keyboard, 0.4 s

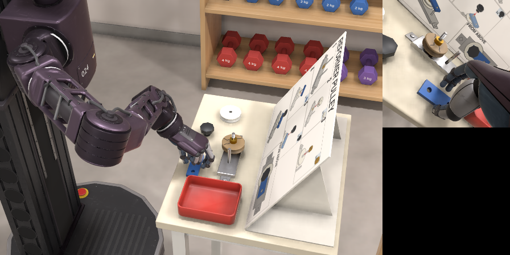R -18 1043 1014, 1 100 0, 97 -1 -26, 32, tips 13 16 104, 20 60 106, 6 60 105, -8 35 47, -18 35 43. Base. Camera 1063, -2 68 74, 100 3 0

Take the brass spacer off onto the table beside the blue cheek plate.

> d29 r66 w15 z7 thumb 0 1 0 index 0 1 0 middle 0 2 0 ring 0 -1 5 little 0 -2 3
